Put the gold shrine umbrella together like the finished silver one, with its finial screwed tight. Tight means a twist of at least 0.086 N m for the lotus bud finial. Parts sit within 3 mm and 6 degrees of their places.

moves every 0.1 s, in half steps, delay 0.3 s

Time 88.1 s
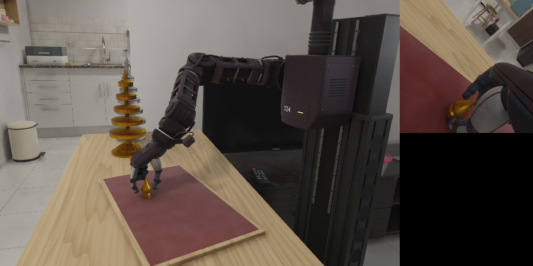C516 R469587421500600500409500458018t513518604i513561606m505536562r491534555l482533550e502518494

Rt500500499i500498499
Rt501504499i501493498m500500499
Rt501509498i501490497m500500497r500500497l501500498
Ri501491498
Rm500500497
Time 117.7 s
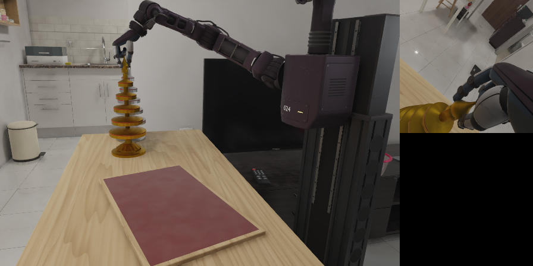C516 R437516512500600500404500473006t503525605i523549606m506538559r492535553l482534548e511491558

Rt511520493i498482492
hold
hold
Rt499499499i500501500
Rt499496499i500504500
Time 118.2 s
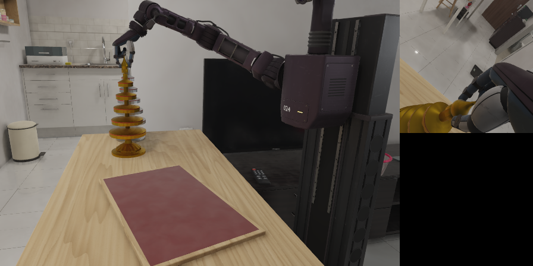C516 R437516512500600500404500473011t513522605i514553606m506538559r492535553l482534548e511491558

Rt498496500i499505500
Rt495497500i503503500
Rt489500500i509500500
Rt485505500i513495500
Rt487507500i512493500
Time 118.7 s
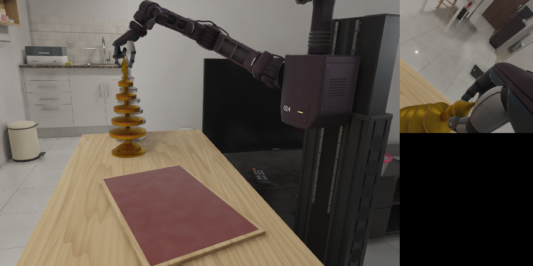C516 R437517512500600500404500473016t514518605i512557605m506538559r492535553l482534548e511491558

Rt496510500i505491499
Rt507514499i496487497
Rt514518497i491483493
Rt516511498
Rt516511498i492486494
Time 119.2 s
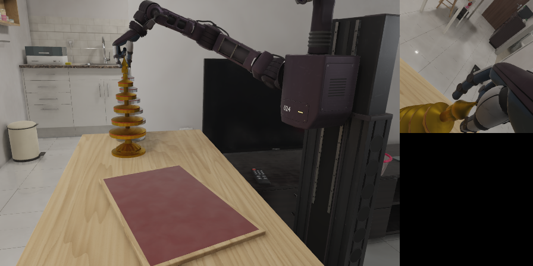C516 R437517512500600500404500473006t498525605i527549605m506538559r492535553l482534548e511491558

Ri491486494
Rt514513497i491486493
Rt514516495
Rt513518493i497484492
Ri500483493
